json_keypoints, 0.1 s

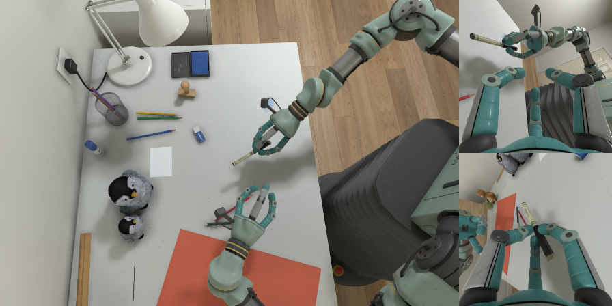R 505 187 107, 14 82 -55, -9 -54 -84, 11, tips 0 -13 147, 13 6 147, -13 6 147. L 404 300 178, 26 -96 -14, 4 -13 99, 39, tips 0 28 147, 24 -14 147, -23 -14 146. Camera 391 480 962, 19 -24 -95, -75 -66 2
{"right": {"points": [487.1, 88.6, 172.9, 505.9, 195.9, 120.1, 503.1, 178.8, 93.8], "thumb": [0.0, -12.9, 146.5], "index": [12.6, 6.4, 146.8], "middle": [-12.5, 6.4, 146.6]}, "left": {"points": [373.4, 415.1, 193.7, 405.3, 296.5, 206.7, 403.1, 304.1, 148.4], "thumb": [0.0, 27.6, 146.6], "index": [23.9, -13.8, 146.8], "middle": [-23.4, -13.7, 146.5]}}

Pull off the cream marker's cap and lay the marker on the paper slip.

{"right": {"points": [487.4, 43.0, 187.9, 482.2, 149.7, 132.3, 482.7, 138.9, 115.2], "thumb": [0.0, -12.8, 146.5], "index": [3.6, 4.7, 142.9], "middle": [-4.5, 4.4, 143.2]}, "left": {"points": [380.7, 390.8, 180.2, 412.8, 272.1, 193.2, 410.6, 279.9, 134.7], "thumb": [0.0, 27.6, 146.5], "index": [23.6, -14.3, 146.6], "middle": [-23.6, -13.9, 146.6]}}
